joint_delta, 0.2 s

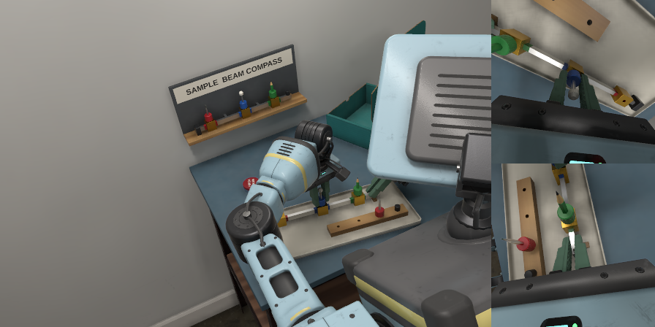R joints 105 46 -79 94 -77 56 -41, 575 -138 30, 12 63 -76, 98 -18 1, 7. L joints 118 5 -84 62 -96 93 -117, 603 6 54, 0 -1 -100, -10 99 -1, 21. Torso joints 335. Base. Camera -177 389 898, 76 -20 -62, -38 -91 -17

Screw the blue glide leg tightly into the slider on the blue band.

R500499500498501502498493 L500502500502500500495514 B500500500
